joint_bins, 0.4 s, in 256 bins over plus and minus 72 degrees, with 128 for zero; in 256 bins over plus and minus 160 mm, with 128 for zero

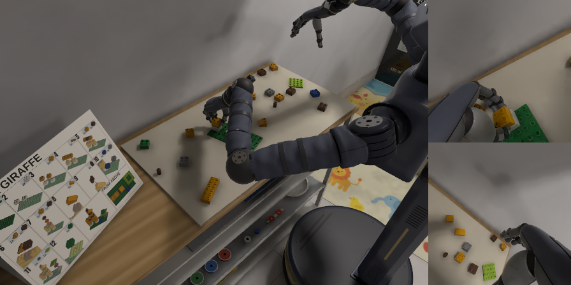R joints 108 42 -76 115 78 -97 71, 494 -134 298, 0 0 -100, 100 0 0, 96, tips 15 -12 123, 21 106 124, 4 106 125, -13 107 122, -28 104 102. L joints 64 46 -66 103 40 -82 65, 603 228 55, 0 0 -100, -97 -23 0, 26, tips 15 -26 124, 24 -66 125, 6 -67 125, -10 -43 56, -22 -42 51. Torso joints 569. Camera -72 937 889, 50 -51 -70, -71 -70 0

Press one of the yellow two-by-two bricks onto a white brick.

128 128 128 128 128 128 128 255 128 128 128 128 128 128 128 128 128 128 128 128 128 128 128 127 127 128 127 127 129 128 29 128 128 128 128 128 128 128 128 128 128 128 128 128 128 128 128
